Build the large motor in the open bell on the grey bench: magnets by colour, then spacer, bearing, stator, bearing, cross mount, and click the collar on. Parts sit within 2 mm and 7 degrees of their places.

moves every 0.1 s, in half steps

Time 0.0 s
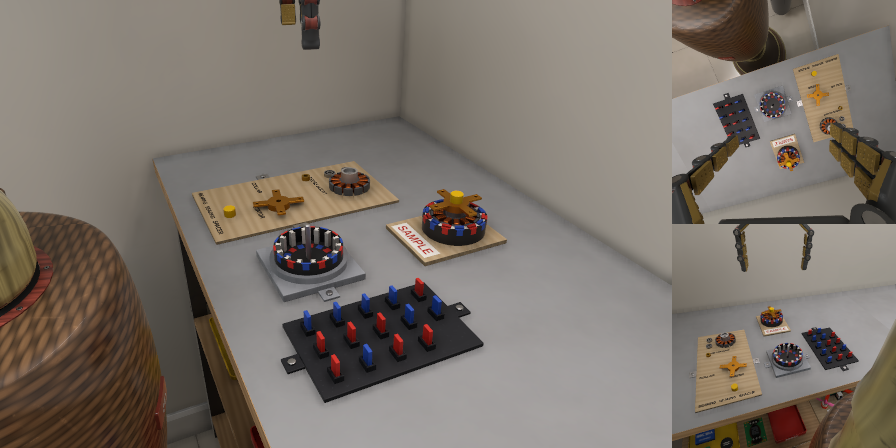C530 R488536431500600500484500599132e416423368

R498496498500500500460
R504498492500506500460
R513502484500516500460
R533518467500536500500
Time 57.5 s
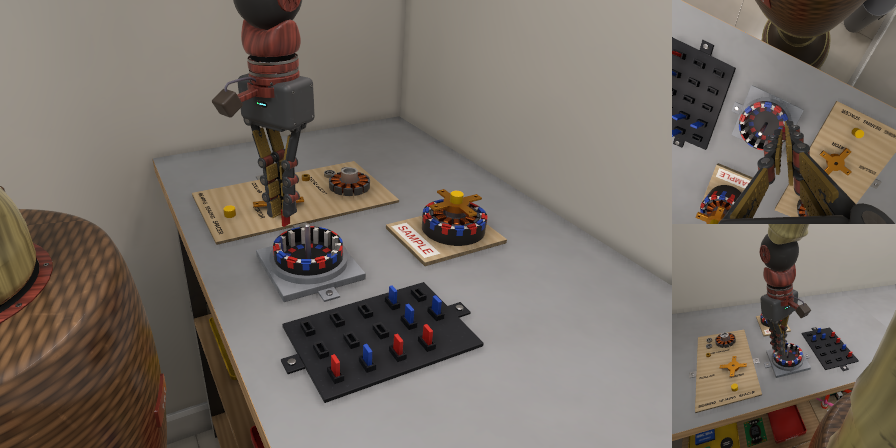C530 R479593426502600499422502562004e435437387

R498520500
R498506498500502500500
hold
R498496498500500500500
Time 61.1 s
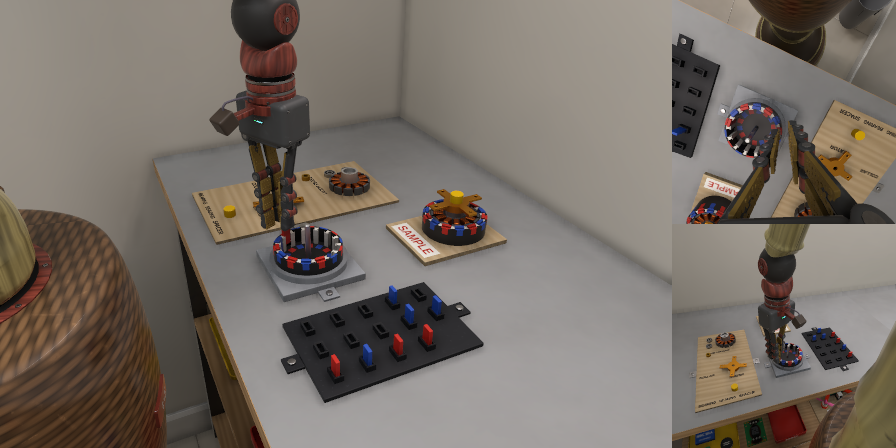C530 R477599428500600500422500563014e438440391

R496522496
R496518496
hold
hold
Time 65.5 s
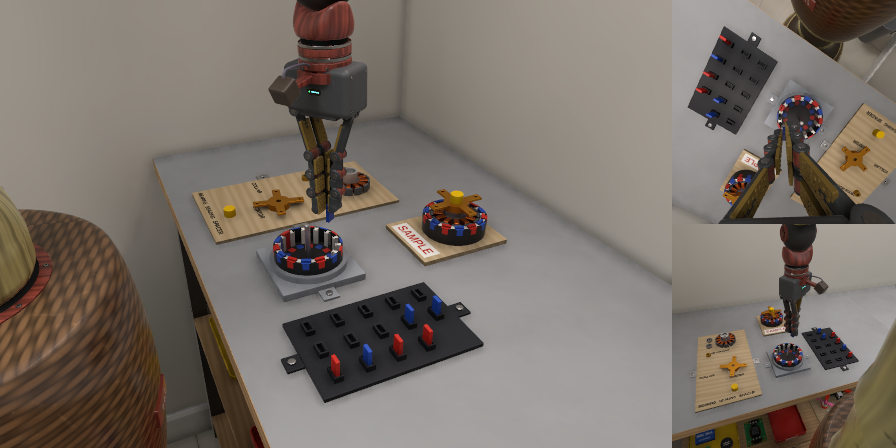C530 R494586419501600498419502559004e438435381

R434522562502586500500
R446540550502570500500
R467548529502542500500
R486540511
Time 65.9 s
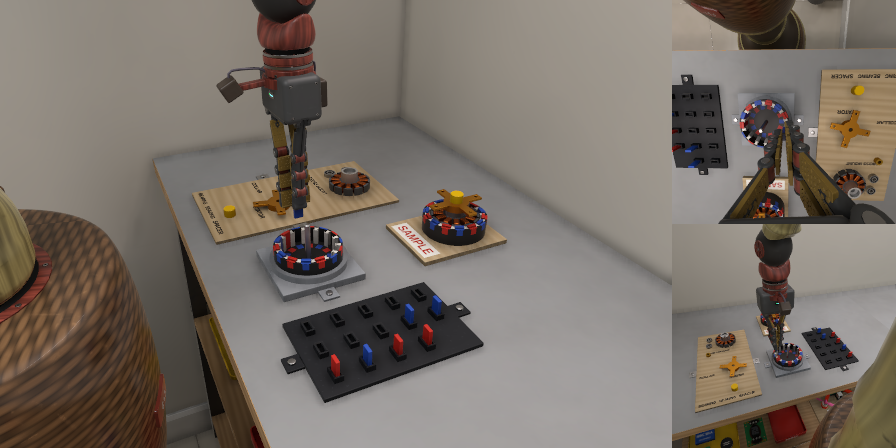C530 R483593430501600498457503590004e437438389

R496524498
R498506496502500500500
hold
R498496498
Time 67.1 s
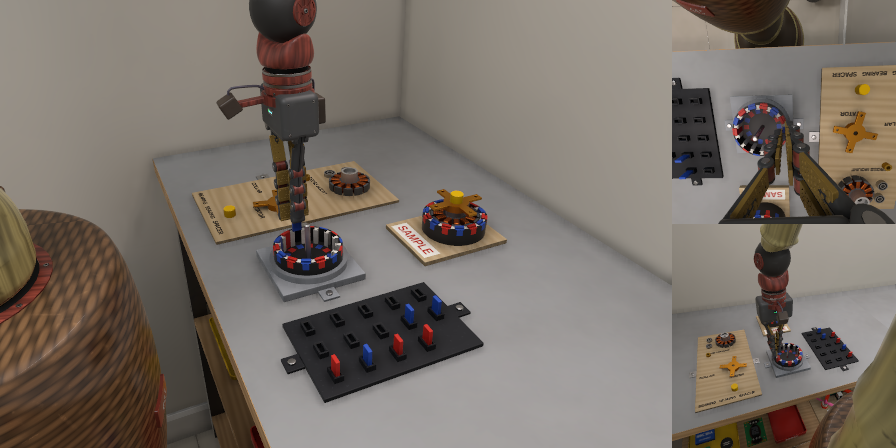C530 R483598430501600498458503591004e440440391

R500506498
hold
hold
R498506498
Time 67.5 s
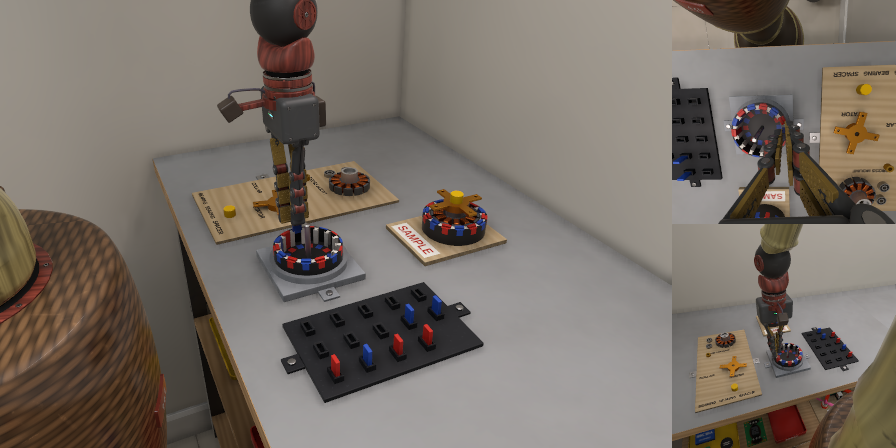C530 R483598430501600498458502591004e440441392

R498512498
R500514498
R500510498500500500510
R500506498502502500508
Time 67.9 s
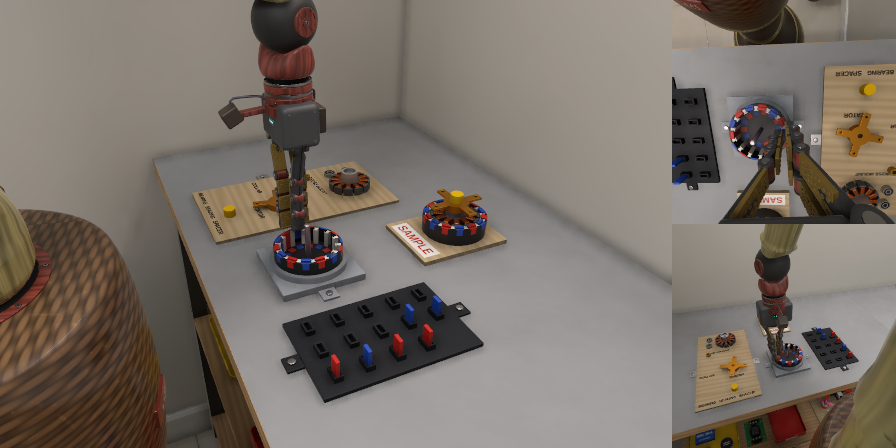C530 R483601430501600498458503591004e442442393

hold
R498500498500500500500
hold
hold
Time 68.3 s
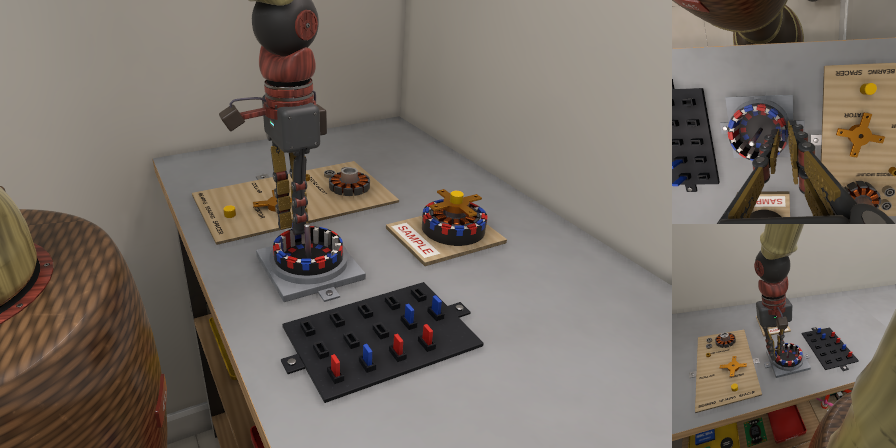C530 R483601430501600498458502591014e442442393

hold
R500486498
R500476500
R496476506504500500500
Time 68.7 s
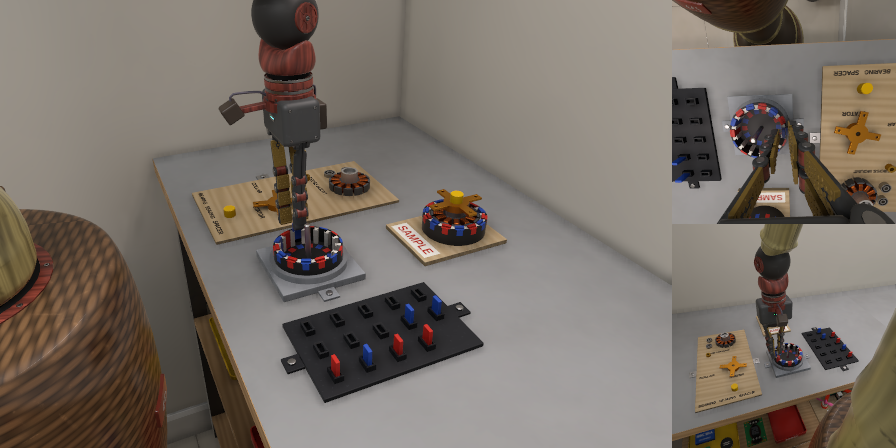C530 R483599430501600498458502591014e441441392

R492486510506500502500
R492500510
R496512506
R496522500
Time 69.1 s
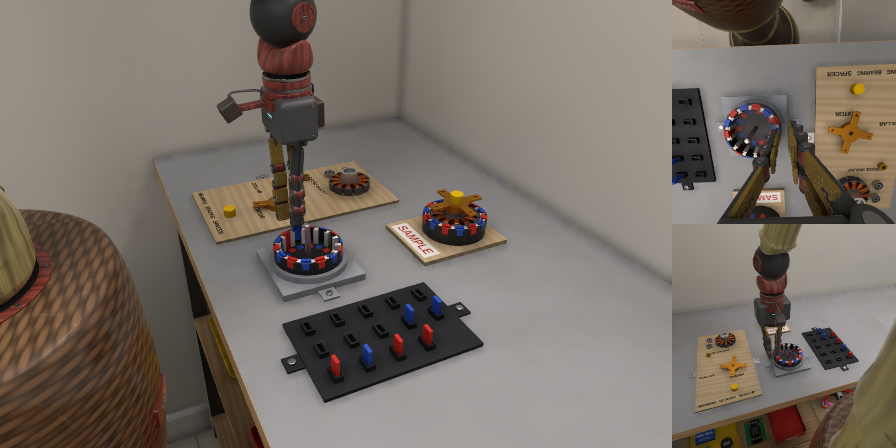C530 R482600432500600500458500591014e441441393

R496524498
R496518496
hold
hold
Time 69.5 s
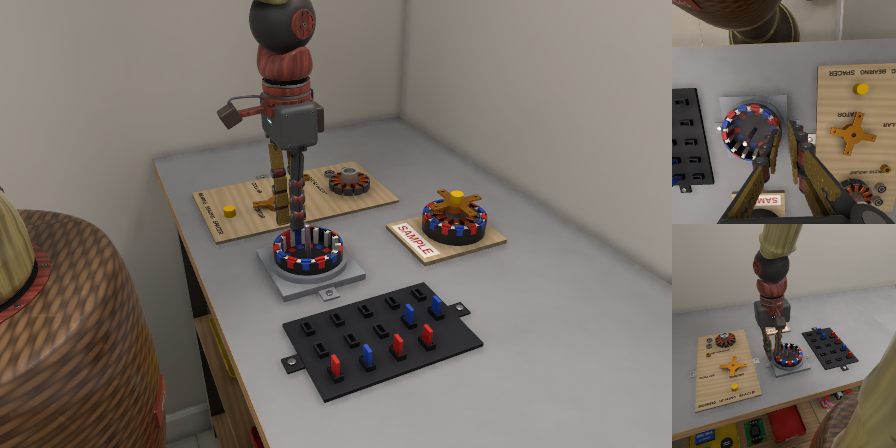C530 R482601432500600500458500591014e442442394

hold
R498490498
R500470494502504500500
R513446474502518500500
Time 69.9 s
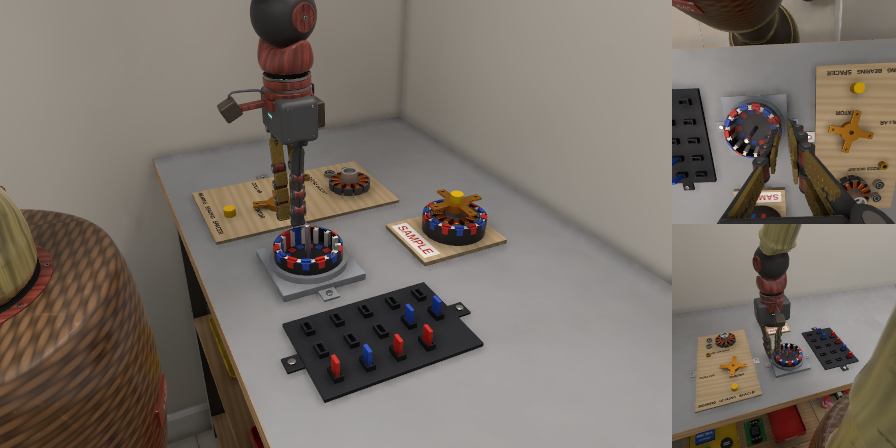C530 R482598432500600500460500592014e440441392

R526436447502538500500
R543454414500560500500
R556480394500576500500
R566496386498586500500
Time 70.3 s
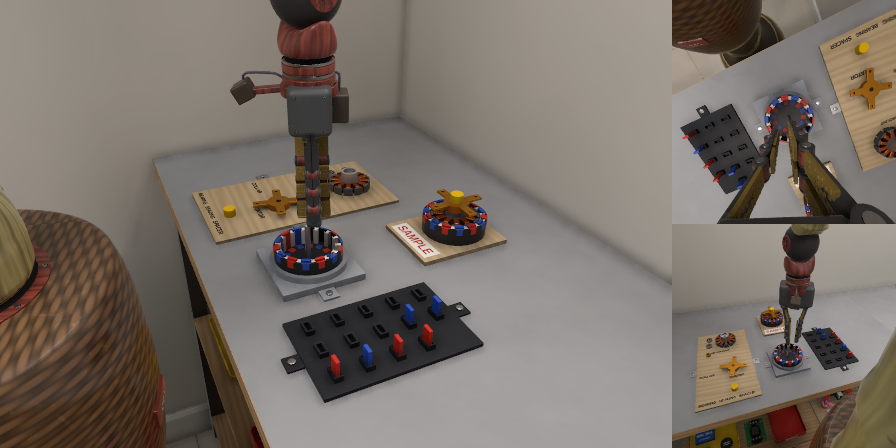C530 R492590414500600502503498600014e439436381

R566500386498588500500
R564500384498588500500
R564498382498588500500
R564500382498590500500
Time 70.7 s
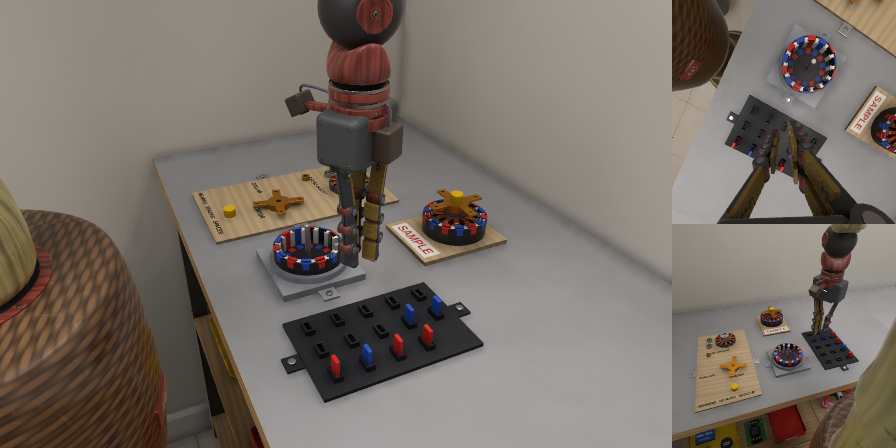C530 R506591390499600502561499579014e445437372

R564508388496586498500
R553532406496572498500
R537552431496552498500
R519554461498530500500
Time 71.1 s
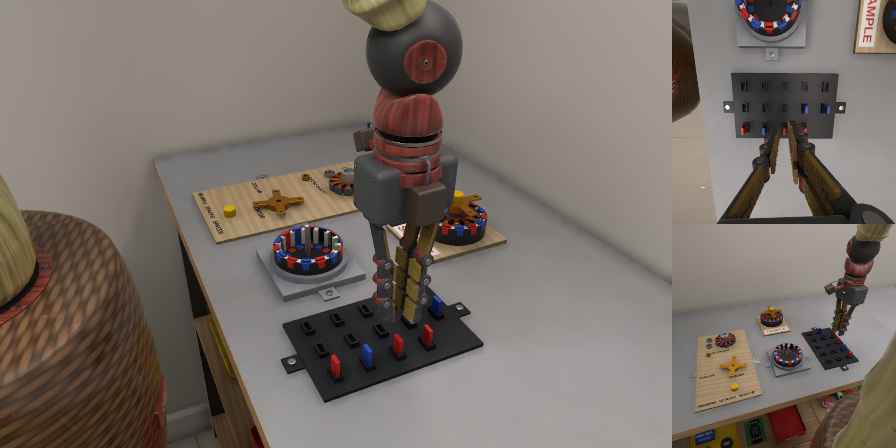C530 R516598373500600501590500543014e455441365

R507540486
R498522498
hold
hold
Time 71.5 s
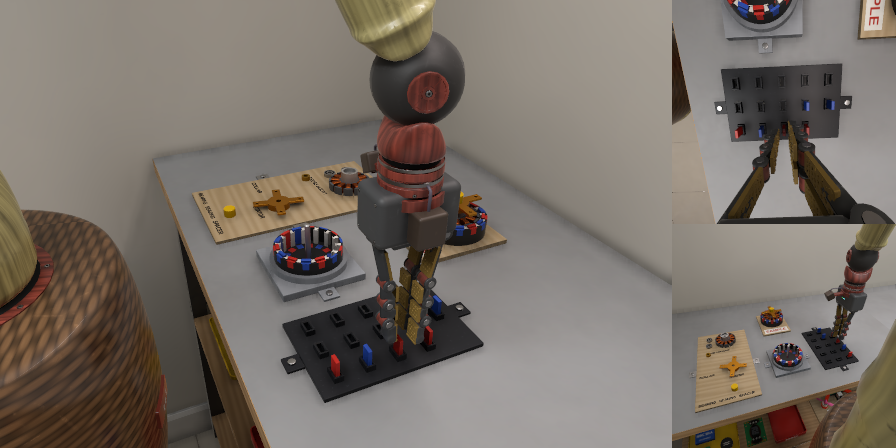C530 R516603373500600500591500541014e460445365

hold
hold
hold
hold
hold
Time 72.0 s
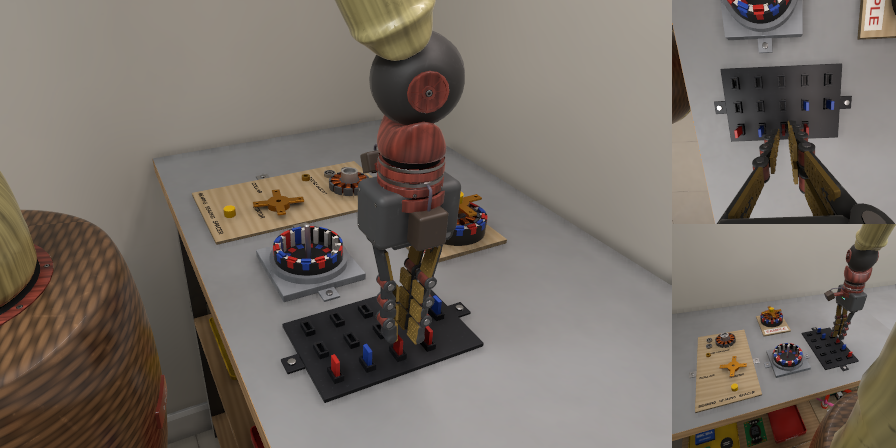C530 R516603373500600500591500541014e460445365

R498508498
R500518498
R500516498
R500506498500500500486
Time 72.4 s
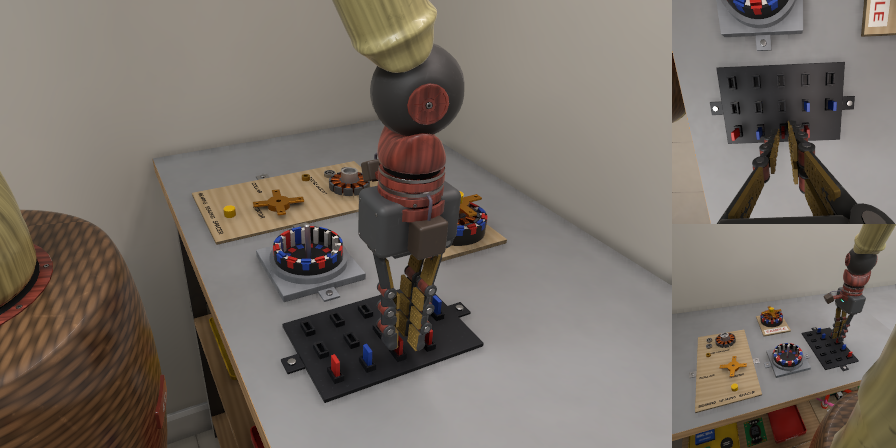C530 R516605373500600500591500541014e462446365

hold
hold
R496498498
hold
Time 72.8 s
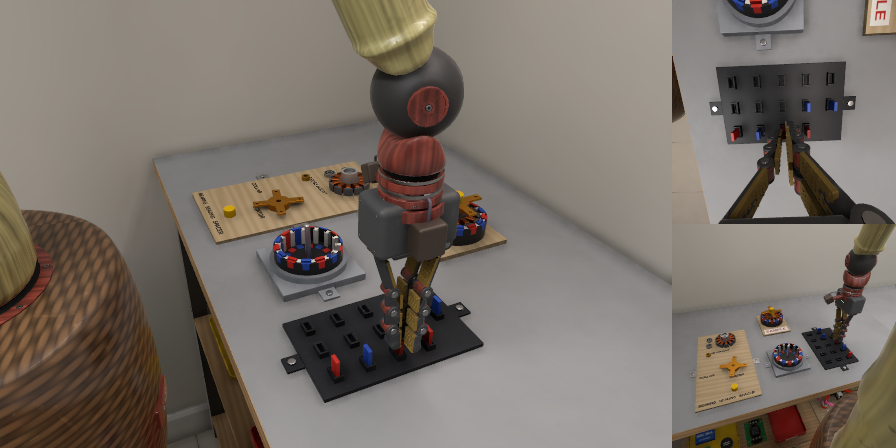C530 R516606372500600500591500542005e462446365

hold
hold
hold
R498496498
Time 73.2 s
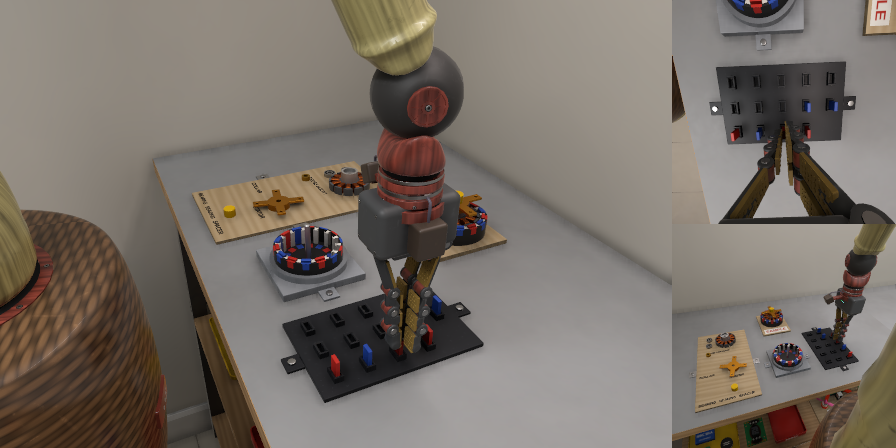C530 R516606372500600500591500541004e462446365

R498484498
R496466504500498498500
R487440522500486498500
R474424549500472500500
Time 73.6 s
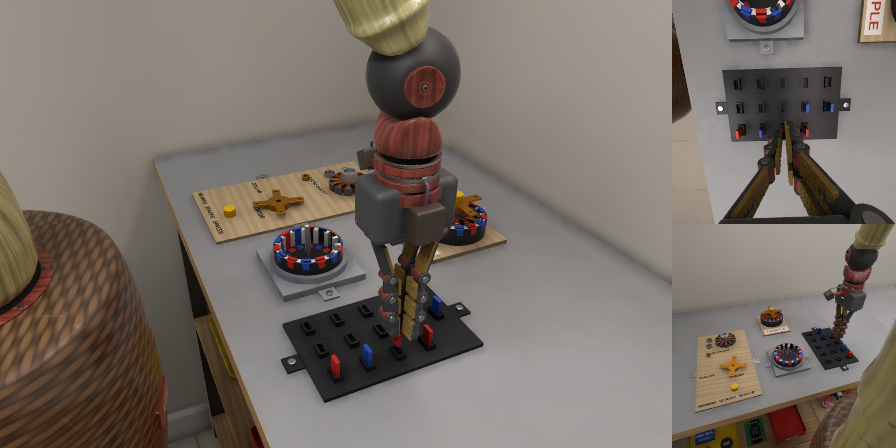C530 R515600374501600500589499545004e457443366

R459436578498456502500
R450462600498444502500
R446486610500438502500
R446494614502436502500
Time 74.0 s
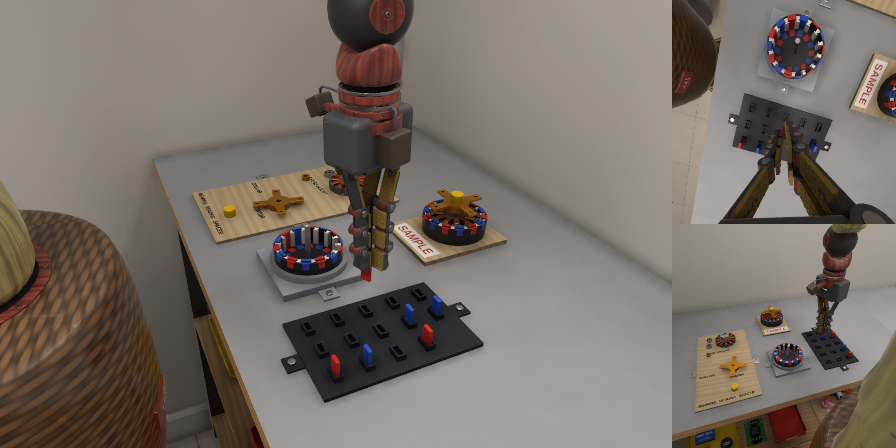C530 R506591393501600498568501574004e446437373

R444498612502436502500
R442498610502436502500
R442498610502436502500
R446498606502438504500
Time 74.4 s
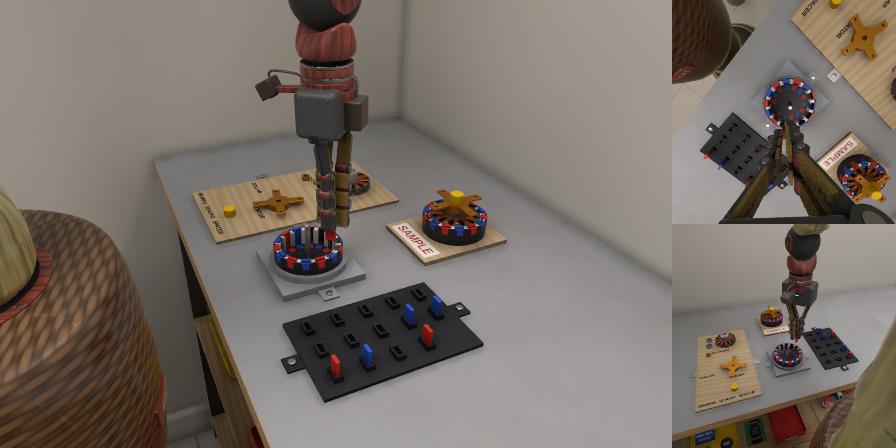C530 R495591416501600498529502596004e441437383

R457504588502450504500
R468512563502464502500
R481522531502480502500
R492526510
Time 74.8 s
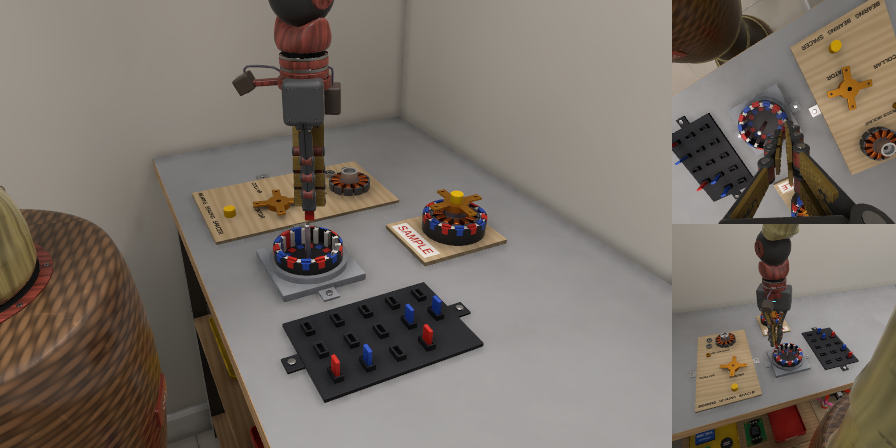C530 R488593430500600498503502600004e441440390

R500518500
R500504498
hold
hold
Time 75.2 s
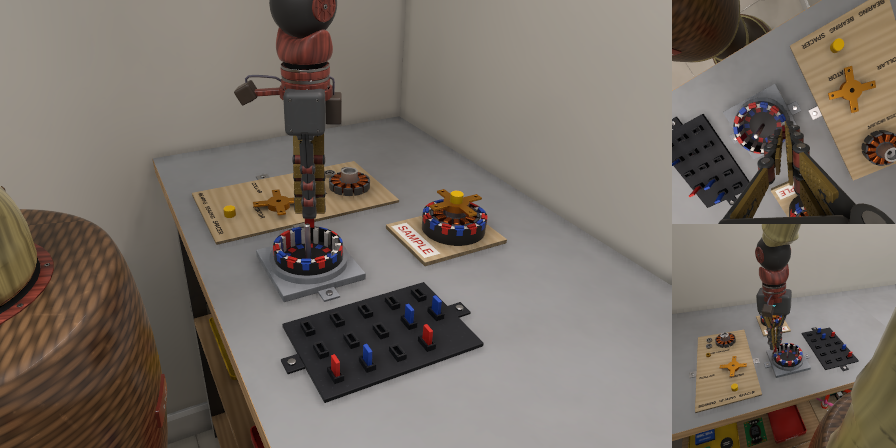C530 R488596431500600499501501600004e442441391

hold
hold
hold
hold
